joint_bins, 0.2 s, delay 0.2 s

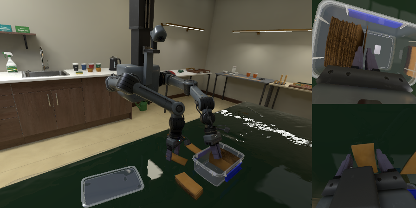R joints 106 17 -125 83 -62 19 -36, 556 -135 12, 0 0 -100, -20 98 0, 70. L joints 91 -6 -100 34 -60 -9 -49, 749 1 67, 51 -5 -86, 0 -100 6, 12. Torso joints 273. Base. Camera 1078 -737 606, -71 61 -34, 63 77 6

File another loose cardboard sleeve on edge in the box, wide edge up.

129 128 128 128 127 129 128 158 129 128 128 128 127 128 128 34 128 128 128 128
